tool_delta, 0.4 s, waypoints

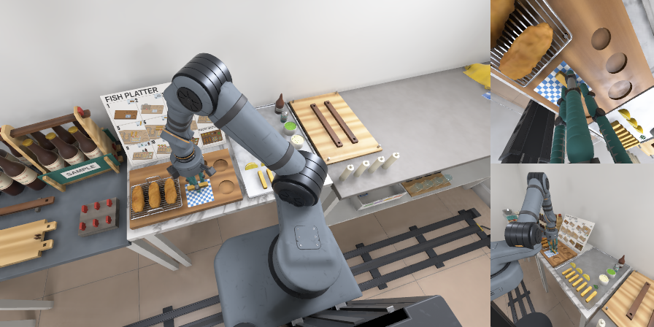R -188 764 404, 0 100 0, -28 0 96, 35. Base. Camera 802, 0 84 55, 100 0 0

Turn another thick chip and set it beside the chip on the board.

R489498479500500504500
